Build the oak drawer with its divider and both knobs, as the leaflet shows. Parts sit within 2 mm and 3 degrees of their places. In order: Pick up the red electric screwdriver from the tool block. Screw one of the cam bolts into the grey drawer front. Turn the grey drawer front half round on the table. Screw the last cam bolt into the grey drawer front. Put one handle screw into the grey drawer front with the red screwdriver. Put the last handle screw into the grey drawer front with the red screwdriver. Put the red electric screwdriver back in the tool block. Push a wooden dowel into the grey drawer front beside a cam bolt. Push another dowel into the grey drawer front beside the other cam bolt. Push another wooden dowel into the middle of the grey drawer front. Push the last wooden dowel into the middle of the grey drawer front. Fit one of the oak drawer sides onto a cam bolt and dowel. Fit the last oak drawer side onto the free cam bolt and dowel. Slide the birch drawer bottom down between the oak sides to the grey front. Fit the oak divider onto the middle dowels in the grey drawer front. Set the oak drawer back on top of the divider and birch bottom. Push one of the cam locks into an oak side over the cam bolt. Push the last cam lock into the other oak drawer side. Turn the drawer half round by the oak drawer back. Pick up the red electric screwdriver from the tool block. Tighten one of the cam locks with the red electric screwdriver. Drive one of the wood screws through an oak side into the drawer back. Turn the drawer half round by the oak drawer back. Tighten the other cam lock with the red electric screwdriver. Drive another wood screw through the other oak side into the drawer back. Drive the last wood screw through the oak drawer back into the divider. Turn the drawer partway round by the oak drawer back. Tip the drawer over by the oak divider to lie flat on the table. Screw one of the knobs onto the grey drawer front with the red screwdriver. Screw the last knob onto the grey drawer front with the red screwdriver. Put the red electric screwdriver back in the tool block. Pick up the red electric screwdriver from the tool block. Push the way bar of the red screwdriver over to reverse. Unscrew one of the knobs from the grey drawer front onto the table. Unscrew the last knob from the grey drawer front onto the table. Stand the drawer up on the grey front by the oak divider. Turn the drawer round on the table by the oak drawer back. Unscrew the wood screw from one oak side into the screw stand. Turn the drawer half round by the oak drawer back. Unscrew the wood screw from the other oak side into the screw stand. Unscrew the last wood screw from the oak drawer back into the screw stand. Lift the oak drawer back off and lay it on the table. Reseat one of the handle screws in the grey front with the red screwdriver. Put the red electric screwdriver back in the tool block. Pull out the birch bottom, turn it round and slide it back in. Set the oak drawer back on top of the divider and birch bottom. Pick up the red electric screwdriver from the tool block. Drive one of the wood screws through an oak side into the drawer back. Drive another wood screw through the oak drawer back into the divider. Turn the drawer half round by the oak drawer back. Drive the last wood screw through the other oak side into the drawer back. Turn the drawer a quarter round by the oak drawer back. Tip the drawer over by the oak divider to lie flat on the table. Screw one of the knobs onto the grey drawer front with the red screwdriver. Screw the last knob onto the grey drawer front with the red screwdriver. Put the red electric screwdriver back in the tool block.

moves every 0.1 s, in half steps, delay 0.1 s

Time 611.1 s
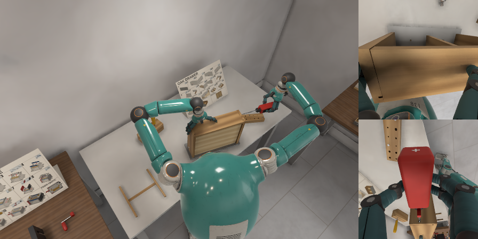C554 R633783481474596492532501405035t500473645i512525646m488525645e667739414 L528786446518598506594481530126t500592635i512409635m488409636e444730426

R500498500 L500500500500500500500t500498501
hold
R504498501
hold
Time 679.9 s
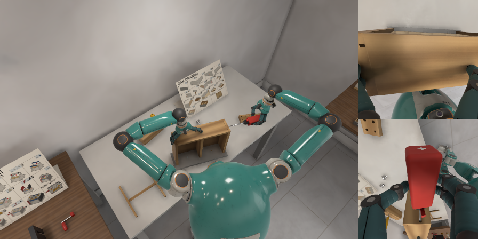C554 R608783457476597493531501405034t500478642i512530648m488530648e668721403 L504786428517598506595482526126t500592634i512410635m488409635e428731388

hold
hold
Li500516509
R477496495
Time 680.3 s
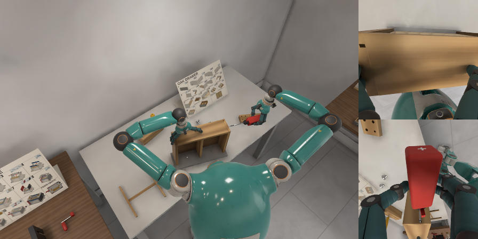C554 R608783457476597493531501405034t500478642i512530648m488530648e669721403 L504786428517598506595482526126t500592634i512410635m488409635e428731388

hold
hold
Lt500500501
Lt500500501
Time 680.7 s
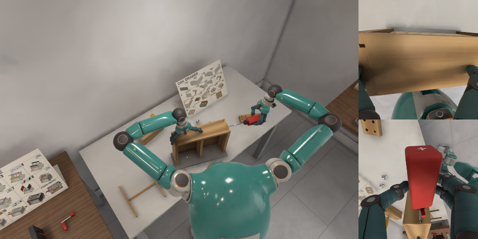C554 R608783457476597493531501405034t500478642i512530648m488530648e669721403 L504786428517598506595482526126t500592634i512409635m488409635e428731388

R479496495 Lt500499500m500520509
Lt500499499
hold
hold
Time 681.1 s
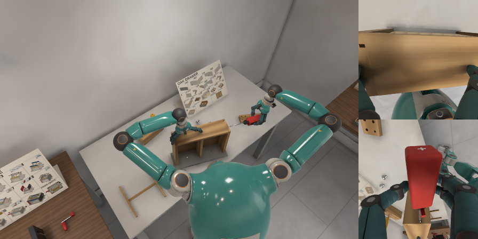C554 R608783457476597493531501405034t500478642i512530648m488530648e669721403 L504786428518598506595481526126t500592634i512409635m488410635e428731388

R477496493
Lt500500501m500517510
R477496495
Li500518509m500517510
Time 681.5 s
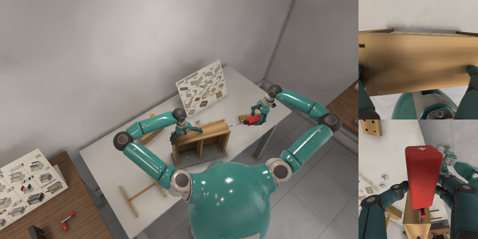C554 R608783457476597493531501405034t500478642i512530648m488530648e669721403 L504786428517598506595482526126t500592634i512409635m488409635e428731388

hold
hold
hold
hold
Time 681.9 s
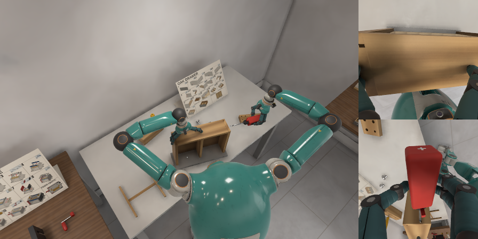C554 R608783457476597493531501405034t500478642i512530648m488530648e669721403 L504786428517598506595481526126t500592634i512409635m488408635e428731388

Li500517510
hold
R479496493 Lm500520511
hold
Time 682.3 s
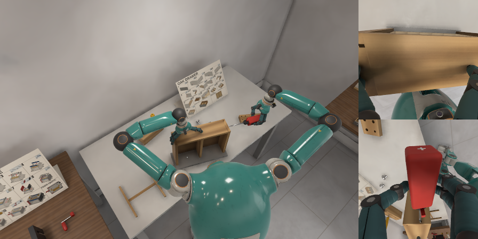C554 R608783457476597493531501405034t500478642i512530648m488530648e669721403 L504786428518598506595481526126t500592634i512408635m488408635e428731388

hold
hold
Li500519510
hold
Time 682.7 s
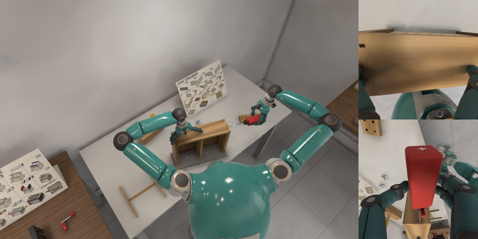C554 R608783457476597493531501405034t500478642i512530648m488530648e669721403 L504786428517598506595482526126t500592634i512408635m488408635e428731388

R477496495
hold
Lt500499501m500521511
hold
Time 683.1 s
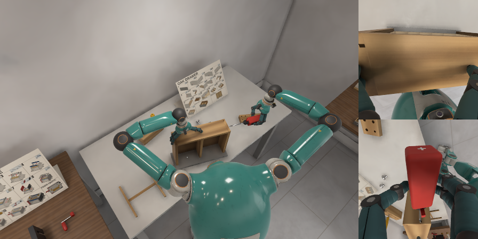C554 R608783457476597493531501405034t500478642i512530648m488530648e669721403 L504786428517598506595482526126t500592634i512409635m488408635e428731388

R479496495 Li500519510
Lt500499500
hold
hold
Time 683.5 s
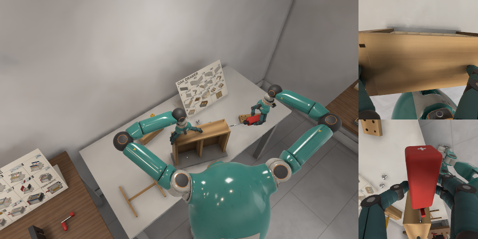C554 R608783457476597493531501405034t500478642i512530648m488530648e669721403 L504786428517598506595481526126t500592634i512409635m488409635e428731388

hold
hold
hold
hold
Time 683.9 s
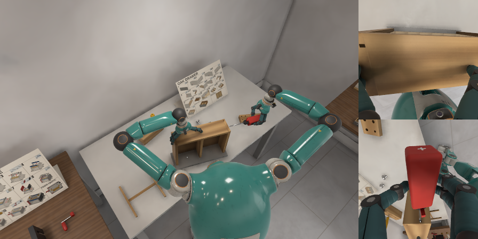C554 R608783457476597493531501405034t500478642i512530648m488530648e669721403 L504786428517598506595482526126t500592634i512409635m488409635e428731388

hold
R477496493
Lm500522511
Li500519510
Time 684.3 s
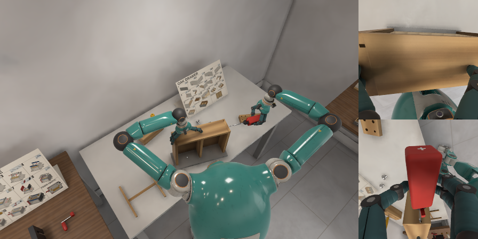C554 R608783457476597493531501405034t500478642i512530648m488530648e669721403 L504786428517598506595482526126t500592634i512409635m488409635e428731389

hold
Lm500521510
Lt500499501i500520509
hold
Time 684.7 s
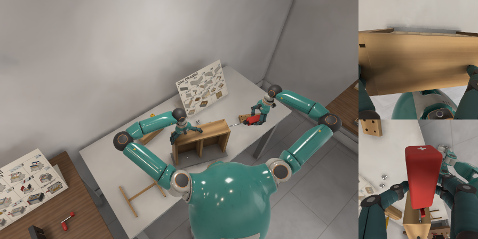C554 R608783457476597493531501405034t500478642i512530648m488530648e669721403 L504786428517598506595482526126t500592634i512409635m488410635e428731388

Li500519509
R479496495
Li500517509m500519510
Li500516509
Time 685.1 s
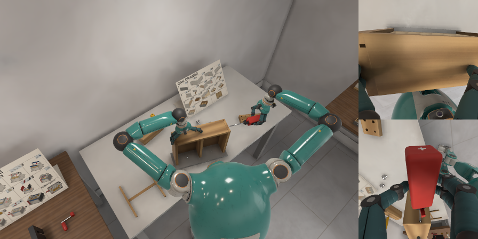C554 R608783457476597493531501405034t500478642i512530648m488530648e669721403 L504786428517598506595482526126t500592634i512411636m488410636e428731388

R477498495
Li500516509m500519510
Lm500519510
Lm500519510
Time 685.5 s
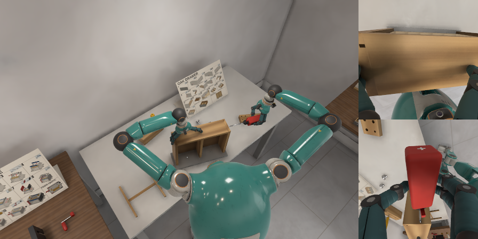C554 R608783457476597493531501405034t500478642i512530648m488530648e669721403 L504786428517598506595481526126t500592634i512409635m488409635e428731388

hold
hold
R479496493
Lm500519510
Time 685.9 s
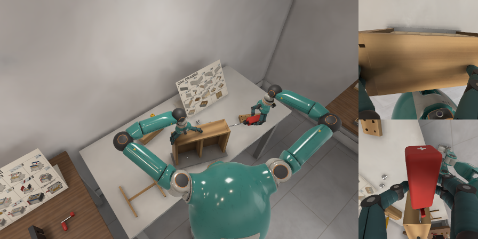C554 R608783457476597493531501405034t500478642i512530648m488530648e669721403 L504786428518598506595481526126t500592635i512409635m488409635e428731388

hold
R477496495
hold
R479496495
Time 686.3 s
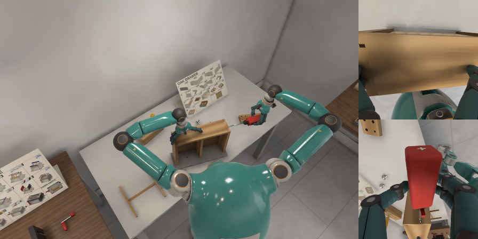C554 R608783457476597493531501405034t500478642i512530648m488530648e669721403 L504786428517598506595481526126t500592635i512409635m488409635e428731388

Lm500518510
Li500517510
hold
Li500517510
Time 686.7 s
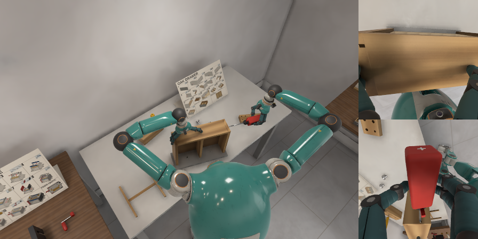C554 R608783457476597493531501405034t500478642i512530648m488530648e669721403 L504786428518598506595481526126t500592635i512408635m488409635e428731388

Lm500519511
R481496495 Lt500500499
R486496497 Li500519510m500520511
R494496499
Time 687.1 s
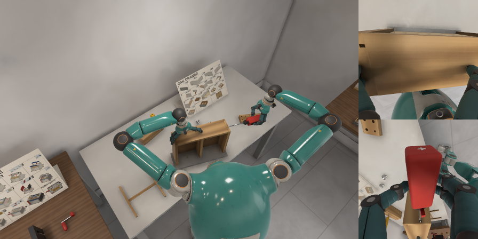C554 R608783457476597493531501405035t500478642i512530648m488530648e669721403 L504786428517598506595482526126t500592634i512408635m488408635e428731388

R508498502
R517498506 Lt500500501m500520510
R517498506 Lm500517508
R510498502 Li500510505m500512506
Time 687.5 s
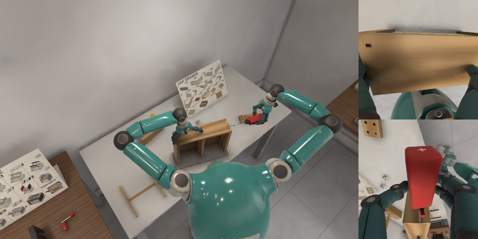C554 R611783458475596493531501405035t500478642i512530648m488530648e670722402 L505785428518598507595481526126t500592634i512417640m488417640e429731389

R504498501 Li500506503m500508504
R500498500500500500500 Li500503501m500504502
Li500501500m500502501
Li500498499m500500499
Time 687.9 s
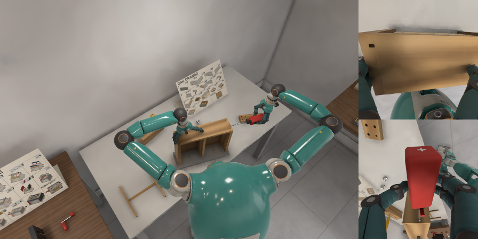C554 R612783458475596493531501405035t500478642i512530648m488529647e670722402 L506786429518598507595481526126t500592634i512419641m488419641e429731390

R496498499 Li500497499m500498499
R490500498 Li500496498m500497499
R488502497 Li500496498m500497499
R488502497 Li500496498m500497498
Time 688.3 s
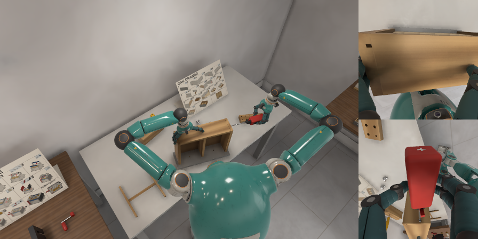C554 R612783458475597493531501405035t500478642i512530648m488529647e670722402 L506786429518598507595481526126t500592634i512414638m488414639e429731390

Li500497498m500498499
Li500498499m500499499
Rt500538478 Li500499499
Lm500500499
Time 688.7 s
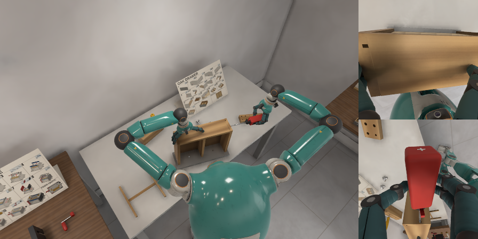C554 R612783458475596493531501405035t500478642i512530648m488529647e670722402 L506786429518598507595481526126t500592634i512409636m488410636e429731390

R491496496
R489496495
Lm500501501
hold
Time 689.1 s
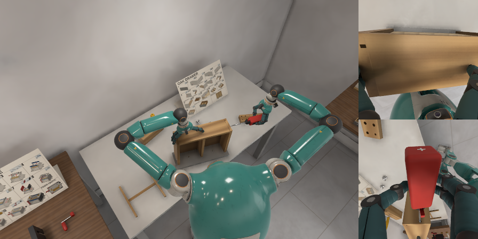C554 R611783458475596493531501405035t500478642i512530648m488529647e670722402 L506786429518598507595480526126t500592634i512408634m488409635e429731390

hold
Lt500499500i500503502
R492498498
R486498497 L502500500m500503503
